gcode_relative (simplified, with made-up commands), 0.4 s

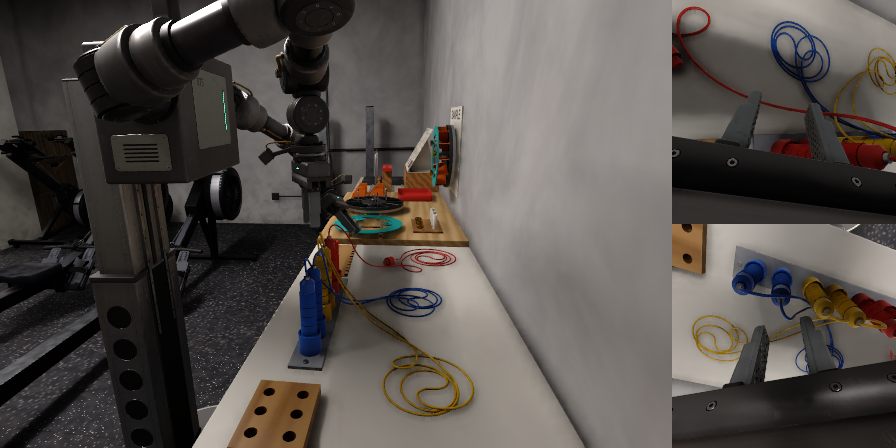R 376 -157 277, 0 0 -100, -42 91 0, 33. L 459 170 160, 61 -42 -67, -29 -91 30, 46. Base. Camera 473 -924 474, -6 96 -26, 100 5 -2

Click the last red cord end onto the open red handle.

T2 G91 G1 X42.3 Y40.1 Z-25.0 A3.8 B17.2 C13.4 S45.7
